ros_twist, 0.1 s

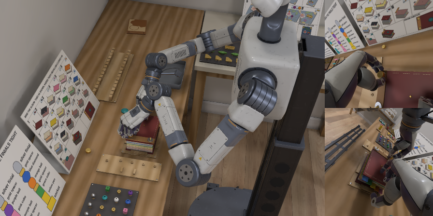R 449 -25 70, 1 18 -98, 9 98 18, 41, tips 15 8 117, 15 86 118, 6 43 74, -10 40 66, -21 39 60. L 496 123 90, 0 0 -100, -85 -52 0, 19, tips 15 -29 124, 24 -62 126, 6 -64 125, -10 -40 66, -21 -39 59. Base. Camera 230 1342 1325, 9 -75 -66, -98 -17 6

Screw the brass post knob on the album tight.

right_twist: {linear: {x: 0.000, y: 0.000, z: 0.000}, angular: {x: 0.00, y: 0.00, z: 0.00}}
right_gripper: {position: 0.041}
right_thumb: {thumb_x: 0.000, thumb_y: 0.000, thumb_z: 0.000}
right_index: {index_x: 0.000, index_y: 0.000, index_z: 0.000}
right_middle: {middle_x: 0.000, middle_y: 0.000, middle_z: 0.000}
right_ring: {ring_x: 0.000, ring_y: 0.000, ring_z: 0.000}
right_little: {little_x: 0.000, little_y: 0.000, little_z: 0.000}
left_twist: {linear: {x: -0.007, y: -0.001, z: -0.002}, angular: {x: -0.05, y: -0.03, z: -1.95}}
left_gripper: {position: 0.015}
left_thumb: {thumb_x: 0.000, thumb_y: 0.012, thumb_z: -0.010}
left_index: {index_x: 0.000, index_y: 0.006, index_z: -0.010}
left_middle: {middle_x: 0.000, middle_y: -0.020, middle_z: 0.000}
left_ring: {ring_x: 0.001, ring_y: 0.000, ring_z: -0.010}
left_little: {little_x: 0.000, little_y: 0.000, little_z: 0.000}
cmd_vel: {linear: {x: 0.000, y: 0.000}, angular: {z: 0.00}}
